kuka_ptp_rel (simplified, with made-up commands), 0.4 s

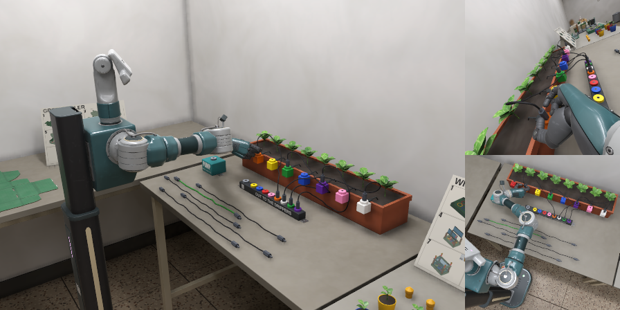R joints 85 -1 -106 68 -156 102 5, 711 37 135, 91 0 -42, 1 -100 3, 13, tips 18 28 106, 17 68 107, 6 44 66, -10 42 59, -22 41 53. Torso joints 627. Base. Camera -431 -1511 836, 51 78 -35, 83 -56 -4

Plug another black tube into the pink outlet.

PTP_REL {A1 7.05, A2 7.33, A3 1.45, A4 15.54, A5 10.54, A6 -1.05, A7 -7.79}
GRIP(17.2)
SET_thumb({thumb_x 0.1, thumb_y -0.3, thumb_z 1.3})
SET_index({index_x 0.4, index_y -1.3, index_z 0.3})
SET_middle({middle_x 0.0, middle_y 0.0, middle_z 4.4})
SET_ring({ring_x 0.1, ring_y -1.2, ring_z 4.7})
SET_little({little_x 0.5, little_y -1.1, little_z 4.4})
SET_torso({t1 4.2})
